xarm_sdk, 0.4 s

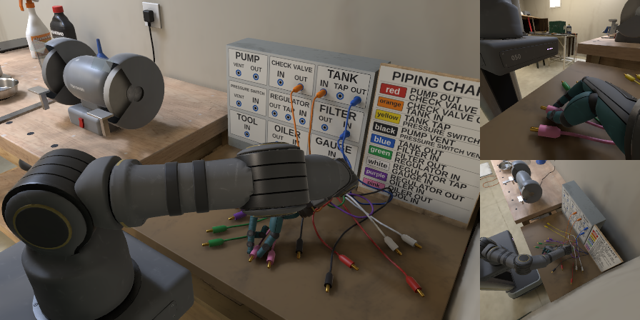R 346 -101 16, -70 -8 -71, -18 98 6, 2, tips 15 28 105, 13 48 107, 6 37 54. Base. Camera -118 -407 550, 69 51 -51, 59 -81 -1
arm.set_servo_cartesian([345.5, -101.0, 15.9, 174.8, -44.9, -166.1])
arm.set_gripper_position(22)
arm.move_thumb(15.0, 27.6, 104.8)
arm.move_index(13.4, 47.6, 106.6)
arm.move_middle(5.7, 36.8, 54.0)
base.move(0.0, 0.0, 0.0)

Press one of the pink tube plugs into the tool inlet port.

arm.set_servo_cartesian([379.7, -84.3, 66.1, 176.7, -42.5, -180.9])
arm.set_gripper_position(0)
arm.move_thumb(13.9, 39.5, 100.8)
arm.move_index(15.5, 34.6, 101.6)
arm.move_middle(5.7, 37.6, 53.3)
